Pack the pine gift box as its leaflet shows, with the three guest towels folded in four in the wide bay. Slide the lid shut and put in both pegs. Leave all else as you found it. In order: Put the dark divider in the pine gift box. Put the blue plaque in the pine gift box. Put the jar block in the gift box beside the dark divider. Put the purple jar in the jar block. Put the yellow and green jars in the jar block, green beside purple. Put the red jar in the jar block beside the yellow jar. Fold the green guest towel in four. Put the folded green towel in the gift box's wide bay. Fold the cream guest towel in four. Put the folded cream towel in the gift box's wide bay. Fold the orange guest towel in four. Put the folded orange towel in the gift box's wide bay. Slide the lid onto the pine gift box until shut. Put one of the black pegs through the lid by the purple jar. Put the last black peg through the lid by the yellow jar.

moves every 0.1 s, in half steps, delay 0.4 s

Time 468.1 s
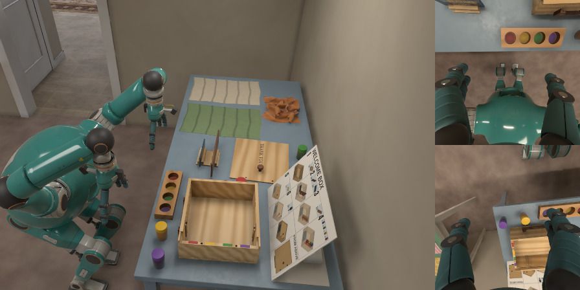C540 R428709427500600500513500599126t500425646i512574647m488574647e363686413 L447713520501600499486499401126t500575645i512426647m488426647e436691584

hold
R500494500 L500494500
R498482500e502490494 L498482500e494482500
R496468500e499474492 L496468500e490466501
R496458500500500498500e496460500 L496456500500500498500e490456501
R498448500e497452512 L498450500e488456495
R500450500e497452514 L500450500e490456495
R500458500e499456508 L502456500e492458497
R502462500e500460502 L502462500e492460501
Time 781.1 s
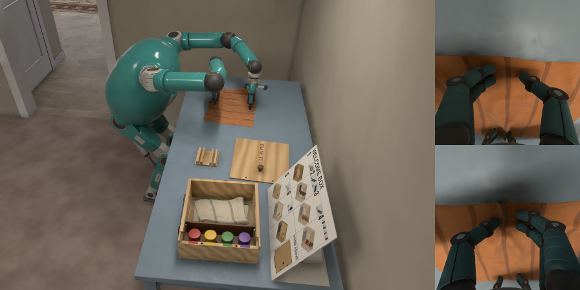C540 R504771676501600502514498599025t500479644i512522645m488521645e502701601 L555769666500600501486501401040t500529645i512472646m488472646e523705733

Rt500494502i500504502m500502501 Lt500501502i500501501
Lt500505503i500497502m500497502
Lt500509503i500493502m500493502
Rm500499500 Lt500511503i500492502m500492502
Ri500504501 Lt500511502i500492502m500492501
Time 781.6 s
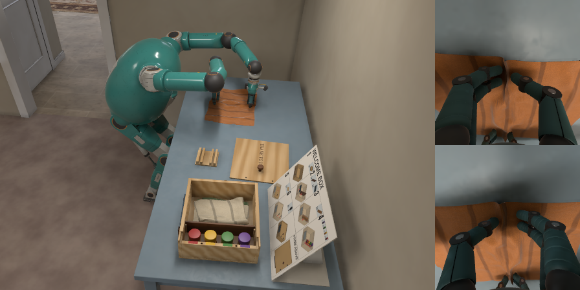C540 R504771676501600502514498599031t500476645i512523646m488525646e502700601 L555769666500600501486501401012t500514641i512484644m488484644e523706733

Lt500510502i500493502m500493501
Ri500505501 Lt500508502i500494502m500494501
Lt500507502i500494502
Rt500499501i500501501m500499500 Lt500502501i500498501m500499500
Rt500507498i500495499m500494498 Lt500493498i500506498m500507498
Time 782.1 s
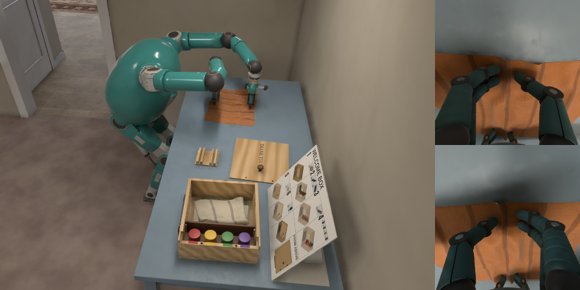C540 R504771676501600502514498599032t500475645i512523646m488525647e502700601 L555769666500600501486501401025t500521644i512479646m488478646e523705733

Rt500513496i500489497m500489497 Lt500484495i500512496m500513496
Rt500516494i500487496m500487496 Lt500480493i500515495m500516495
Rt500511497i500490498m500491498 Lt500486495m500512497
Rt500503500i500496500m500496500 Lt500495499i500505500m500505500
Rt500498502i500500501m500500501 Lt500502503i500501502m500500502
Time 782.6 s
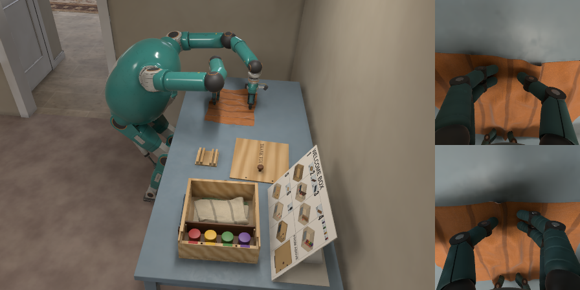C540 R504771676501600502514498599028t500477645i512523646m488523646e502700601 L555769666500600501486501401029t500523644i512478646m488477646e523705733

Rt500496502i500502502m500502501 Lt500505503i500498502m500497502
Rt500494503i500505503m500505502 L500500500t500508504i500494503m500494503
Rt500491503i500508503m500507503 Lt500511504i500490503m500491503
Rt500491503i500509503m500507503 Lt500511503i500490503
Rt500491503i500510503m500507503 Lt500510503i500490503m500492502
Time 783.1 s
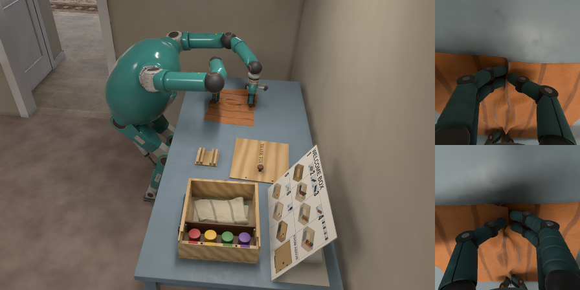C540 R504772676501600502514498599007t500488642i512512643m488513644e502701601 L556770666500600501486501401002t500509641i512490643m488489643e523706733

Rt500492502i500509502m500507502 Lt500509502i500492502m500494501
Rt500493502i500508502m500507502 Lt500507502i500493502m500494501
Rt500496502i500504502m500504501 Lt500503501i500497501m500499500
Rt500502500i500499501m500498500 Lt500497499i500502499m500503499
Rt500509497i500494499m500493498 Lt500489497i500509498m500510498
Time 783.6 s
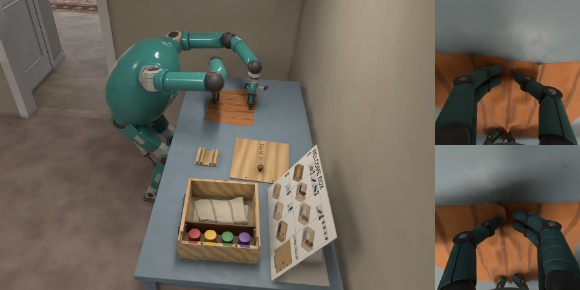C540 R504771676501600502514498599019t500481645i512518645m488517646e502701601 L555769666500600501486501401022t500520645i512482646m488481646e523705733

Rt500515495i500490497m500488497 Lt500482493i500514495m500515495
Rt500512496m500490497 Lt500483494i500514496m500514496
Rt500505499i500495500m500495499 Lt500490497i500509498
Rt500499501i500499501 Lt500500502i500502501m500502501
Rt500497502i500501502m500501501 Lt500502502i500500501m500500501
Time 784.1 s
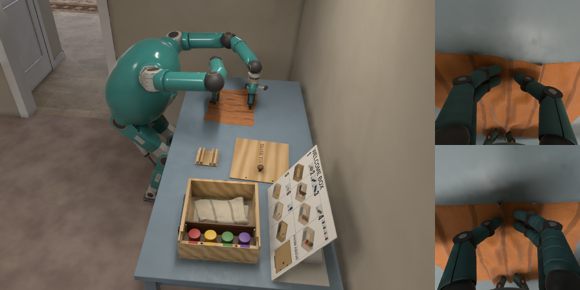C540 R504771676501600502514498599016t500483644i512518645m488516646e502700601 L555769666500600501486501401016t500516644i512483645m488483646e523705733

Rt500496502i500503502m500503502 Lt500504503i500497502m500497502
Rt500493503i500505502m500506502 Lt500508503i500493502m500493502
Rt500492503i500506502m500507502 Lt500510504i500491503m500491503
Rt500492503i500507503m500507502 Lt500510503i500491503m500492502
Rt500491503i500507503m500506502 Lt500510503i500492503m500493502
Rt500497502i500504502m500502501 Lt500506502i500496502m500497501
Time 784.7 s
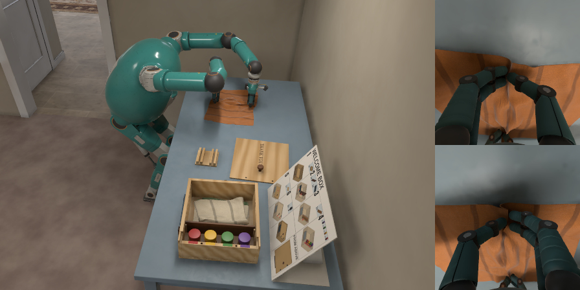C540 R504772676501600502514498599004t500490643i512511644m488510645e502701601 L555769666500600501486501401000t500508642i512492644m488491644e523706733

Rt500502500i500500501m500498500 Lm500498501
Rt500506498i500497499m500495499 Lt500497499i500501499m500503499
Rt500507498i500496499m500494499 Lt500492497i500505498m500507498
Rt500509497i500494498m500493498 Lt500487495i500510497m500511496
Rt500509496i500493498m500493497 Lt500482492i500514495m500514495
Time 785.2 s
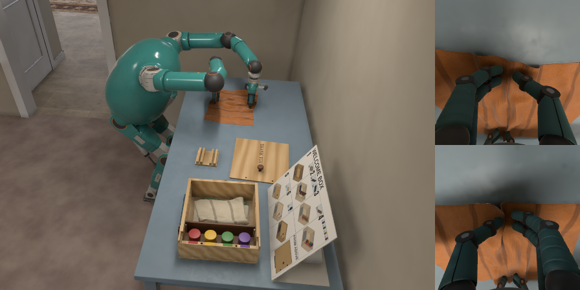C540 R504771676501600502514498599013t500485645i512514646m488515646e502700601 L555769666500600501486501401017t500517645i512484646m488483647e523705733

Rt500511495i500491497m500491496 Lt500485493i500512495m500512495
Rt500510496m500492497 Lt500489495i500510497m500509497
Rt500510495i500491497m500491497 Lt500489495i500509497m500509497
Rt500511495i500490497m500491497
Rt500512494i500489496 Li500510496m500510496
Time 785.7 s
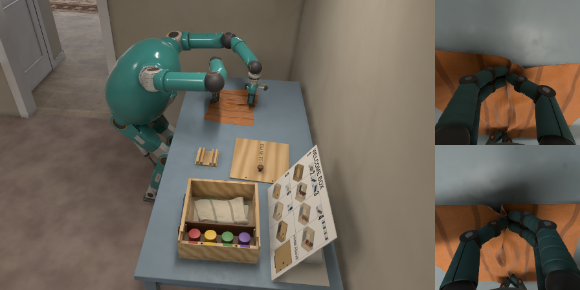C540 R504772676501600502514498599000t500494641i512509644m488508644e502701601 L556769666500600501486501401000t500505641i512493643m488492643e523706733

Rm500491496 Lt500488494
Ri500489496m500491496 Li500511496
Rt500512494 Lm500510496
hold
Rt500512494i500488495m500492497
Lm500511495
Rt500513493
Lt500487493
R500504500 L500500500
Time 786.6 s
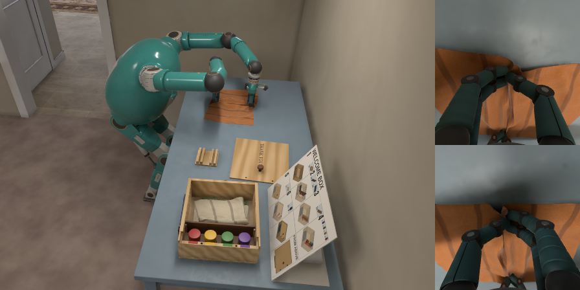C540 R504771676501600502514498599000t500496642i512507644m488502643e502701601 L555769666500600501486501401000t500505642i512493644m488493644e523706733

R500496500 L500494500
R500488500 L500486500
R500482500 L502480500i500511495
R500482500i500488495m500493497 L502480500
R500482500 L500482500
R500480500e498494498 L500482500e496484498
R500480500t500513493i500488495e496486500 L500480500
R500480500 L500480500
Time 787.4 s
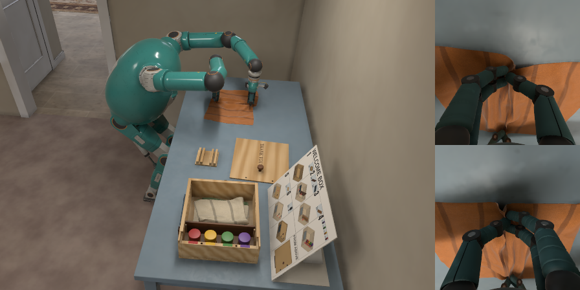C540 R504769676501600502514498599000t500497642i512507644m488501643e502699601 L556766666500600501486501401000t500505642i512494644m488493644e523704733

R500482500 L500482500
R500486500i500487495m500493497 L500486500
R500492500i500487494m500492496
hold
Rt500514492i500487494
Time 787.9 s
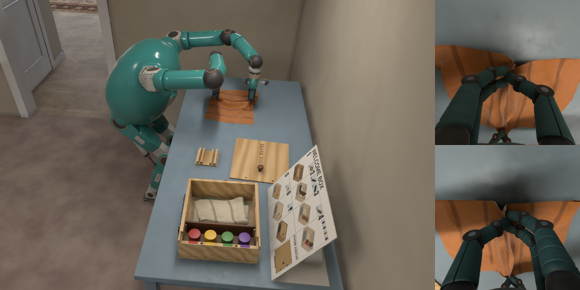C540 R504764676501600502514498599000t500497642i512507645m488501643e501696600 L556761666500600501486501401000t500505642i512494644m488493644e522701733

hold
R500498500 L500498498
R500490500 L500488500
R500480500 L500478500
R500470500 L500470500
R500464500 L500464500
R500460500 L502460500
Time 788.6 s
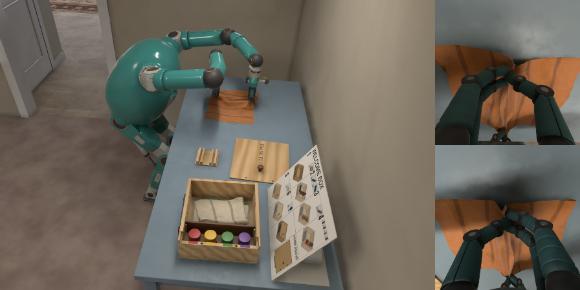C540 R504762676501600502514498599000t500497642i512506645m488501643e501695600 L555759666499600501486501401000t500505642i512494644m488493644e522700732

R500458502498500502500 L500460500
R500458500 L500458500
R498458500 L500460500
R500458500e490474501 L500458498
R500458500 L500458500
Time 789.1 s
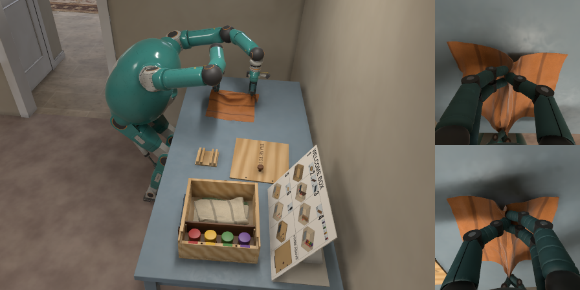C540 R504752676501600502514498599000t500497642i512506645m488501643e499691600 L556750666500600501486501401000t500505642i512494644m488493644e521696732

R500460500 L500458500
R500460500 L500460500
R500458500 L500460500
R500458500 L500458500
R500458502 L500458500
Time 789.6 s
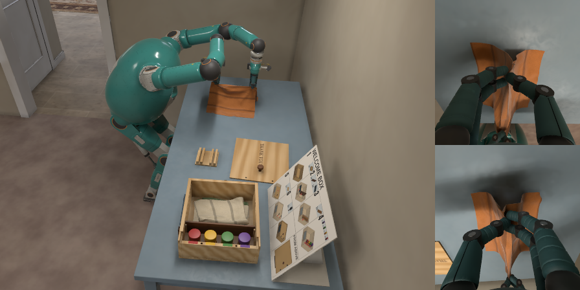C540 R504741676500600501514499599000t500497642i512506645m488501643e497685601 L555738666500600501486501401000t500505642i512494644m488493644e519691730

R500460500 L502458500
R500460500498498500500 L502458500498500498500
R498460500e491478507 L500460500
R498460502e489476507 L500462500
R500464500 L500466498
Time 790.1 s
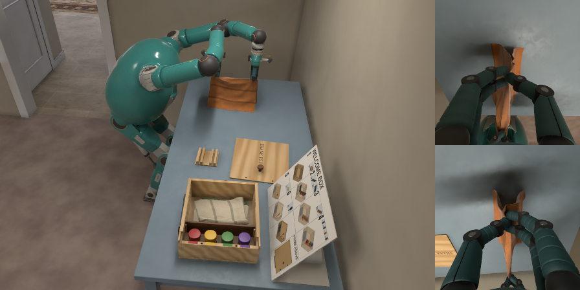C540 R505731676500600501514499599000t500497642i512506645m488501643e495681602 L555728666499600501486501401000t500505642i512494644m488493644e517686728

R502472500 L500472500
R500482500 L500480500
hold
R500498500
hold
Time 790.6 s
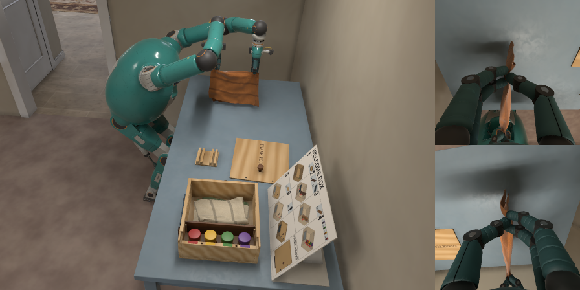C540 R505719676500600500513500599000t500497642i512506645m488501643e493675603 L555717666500600500486500401000t500505642i512494644m488493644e514682724

hold
hold
hold
hold
hold
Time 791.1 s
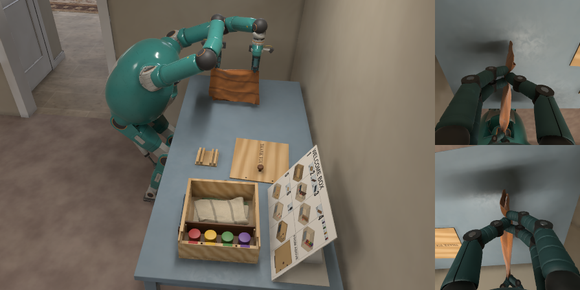C540 R505717676500600500513500599000t500497642i512506645m488501643e493674604 L555715666500600500486500401000t500505642i512494644m488493644e513681723

hold
hold
hold
hold
hold
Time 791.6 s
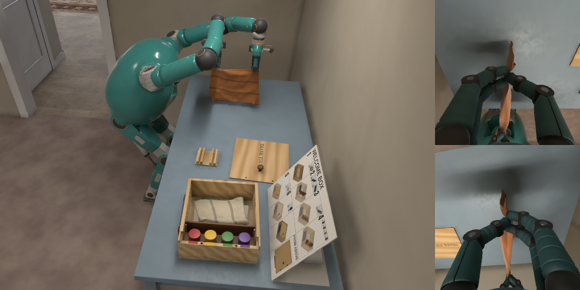C540 R505717676500600500513500599000t500497642i512506645m488501643e493674604 L555715666500600500486500401000t500505642i512494644m488493644e513681723

R502498498500498502500 L502500502500498500500
R504498494500496502500 L504500504500494500500
R505500492500492500500 L507500507500490500500
R507500487500486498500 L509500511500486500500
R511498483500482498500 L513498517500482498500
R514498479500478498500 L516498519500478498500
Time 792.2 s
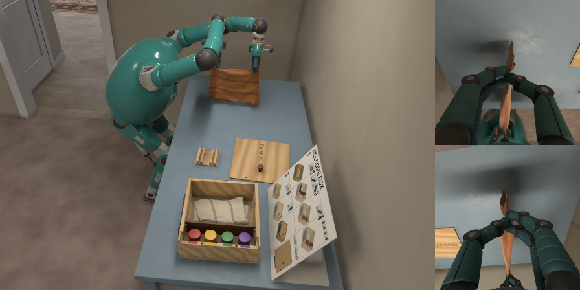C540 R505717676500600500512500599000t500497642i512506645m488501643e493675604 L555715666500600500487500401000t500505642i512494644m488493644e513681723

R518498474498474500500 L516498521500474498500
R522498472498472500500 L516498523500472498500
R524498474500470498500e495506482 L516498523500470498500
R524498474500470498500e488498481 L514498523500470498500
R524496474498472498500e487492483 L512498523500472498500
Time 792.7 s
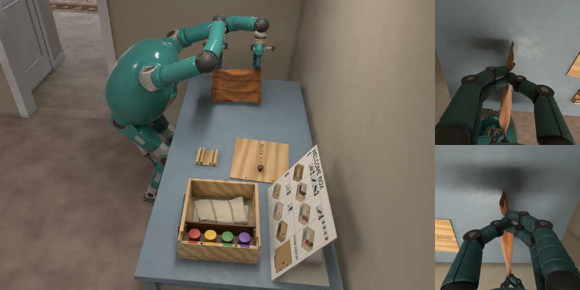C540 R507717672501600500498500600000t500497642i512506645m488501643e493677601 L558715670501600500501500400000t500505642i512494644m488493644e513681725

R526496476498472498500e491498487 L512498523500472498500
R528498476498472498500 L510498521500470498500
R530500473498470498500i500487494 L510498521498470498500
R530496475500470498500e495502488 L508496519498472498500
R532496477500472498500e491492493 L506498522500472498500
